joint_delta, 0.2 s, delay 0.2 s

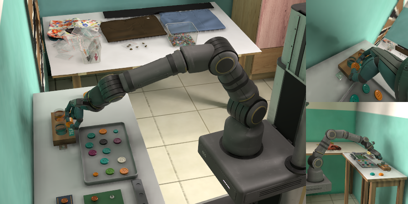R joints -13 25 -20 84 -33 44 106, 617 -106 60, 47 8 -88, 16 -99 0, 11, tips 15 22 91, 14 54 92, 5 37 56. Torso joints 332. Base. Camera 758 931 847, -30 -76 -57, -93 37 0

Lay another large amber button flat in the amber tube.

R643561522411590454349496t500502498i501495498m500500500
